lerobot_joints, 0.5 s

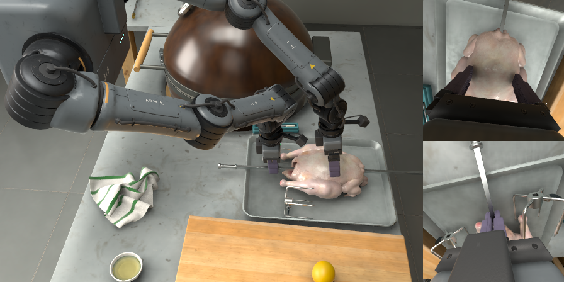R joints 57 -17 -94 36 -62 -27 -42, 467 112 38, 11 0 -99, 1 100 0, 8. L joints 77 1 -127 41 -48 9 -38, 639 112 87, 19 1 -98, 0 -100 -1, 89. Torso joints 663. Base. Camera 425 -831 1102, -11 70 -71, 99 11 -4
{"right_j1.pos": 57.1, "right_j2.pos": -16.8, "right_j3.pos": -94.3, "right_j4.pos": 35.9, "right_j5.pos": -62.3, "right_j6.pos": -27.0, "right_j7.pos": -42.2, "right_grip.pos": 8, "left_j1.pos": 77.4, "left_j2.pos": 1.1, "left_j3.pos": -127.3, "left_j4.pos": 41.3, "left_j5.pos": -47.6, "left_j6.pos": 9.1, "left_j7.pos": -38.4, "left_grip.pos": 94, "t1.pos": 662.8, "forward.pos": 0.0, "left.pos": 0.0, "turn_left.pos": 0.0}

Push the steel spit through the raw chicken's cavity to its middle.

{"right_j1.pos": 57.1, "right_j2.pos": -16.8, "right_j3.pos": -94.6, "right_j4.pos": 36.3, "right_j5.pos": -61.7, "right_j6.pos": -27.9, "right_j7.pos": -41.6, "right_grip.pos": 0, "left_j1.pos": 76.9, "left_j2.pos": 1.2, "left_j3.pos": -127.2, "left_j4.pos": 41.4, "left_j5.pos": -47.3, "left_j6.pos": 9.1, "left_j7.pos": -38.3, "left_grip.pos": 83, "t1.pos": 662.5, "forward.pos": 0.0, "left.pos": 0.0, "turn_left.pos": 0.0}
